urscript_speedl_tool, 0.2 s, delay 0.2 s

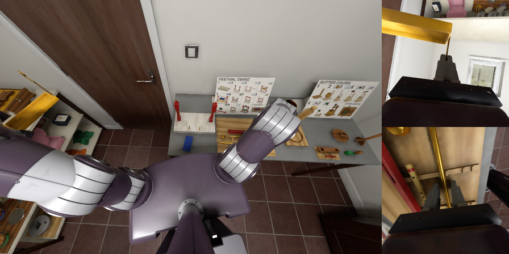R 382 891 324, -1 100 0, -4 0 -100, 28. L -692 384 216, -77 55 32, -39 0 -92, 3. Base. Camera 920, 0 89 46, 100 0 0

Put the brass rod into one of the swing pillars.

speedl(in_tool([0.000, 0.000, 0.000, 0.00, 0.00, 0.00]), a=5) # right
rq_move(254) # right
speedl(in_tool([0.000, 0.000, 0.000, 0.00, 0.00, 0.00]), a=5) # left
rq_move(255) # left
set_base([0.000, 0.000, 0.00])
